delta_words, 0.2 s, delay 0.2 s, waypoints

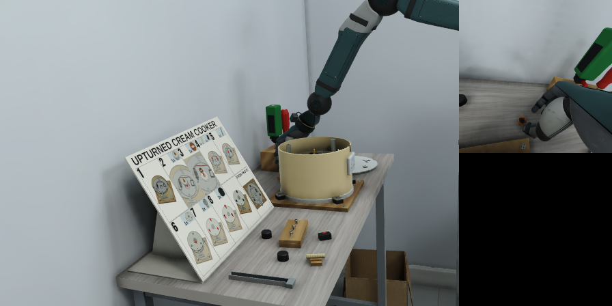R 133 448 1521, -25 93 -28, -53 11 84, 14, tips 15 26 124, 15 67 125, 6 43 75. Base. Camera 499, -2 25 97, 100 10 0

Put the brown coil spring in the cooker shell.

R right 2 down 10 away 1 tipaway 0 open 1t500499500i500501500m500500500 B500500500
